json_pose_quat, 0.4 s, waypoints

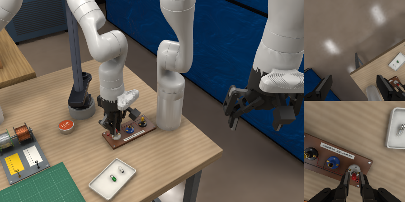R 145 143 58, 0 0 -100, 84 -54 0, 20. L 409 475 330, 0 0 -100, 0 -100 0, 85. Camera 842 243 748, -77 2 -64, 1 100 2
{"right": {"position": [0.145, 0.143, 0.058], "rotation": [0.000, 0.877, 0.480, -0.002], "gripper": 0.020}, "left": {"position": [0.409, 0.475, 0.330], "rotation": [0.000, -1.000, 0.000, 0.000], "gripper": 0.085}}

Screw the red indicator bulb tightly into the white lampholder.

{"right": {"position": [0.145, 0.143, 0.075], "rotation": [0.000, 0.876, 0.482, -0.002], "gripper": 0.060}}
